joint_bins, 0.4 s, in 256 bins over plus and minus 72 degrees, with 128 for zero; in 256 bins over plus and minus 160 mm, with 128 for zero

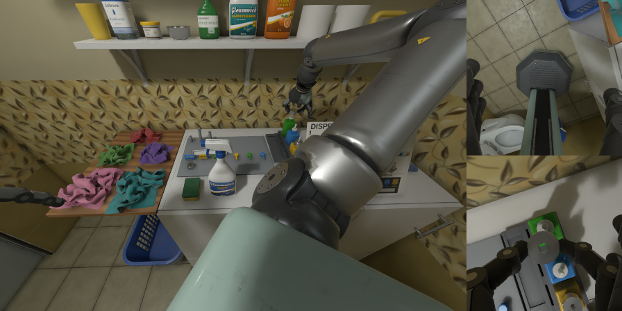R joints 35 137 -64 96 -48 10 -124, 185 -845 1055, 13 -48 -87, -96 -29 2, 28, tips 0 -25 144, 23 77 145, 0 21 146, -23 78 145. L joints 143 10 -117 96 -69 50 -98, 484 30 1132, 0 0 -100, 0 -100 0, 126, tips 0 76 145, 23 -74 147, 0 -74 147, -23 -74 147. Torso joints 675. Base. Head -61 42. Camera 93 -75 1408, 36 -64 -68, -87 -49 0

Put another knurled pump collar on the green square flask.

127 126 128 125 129 129 127 26 128 128 128 128 128 128 128 128 128 128 128 128 128 128 128 128 128 128 128 255 128 128 128 128 128 128 128 128 128 128 128 128 128 128 128 128 128 128
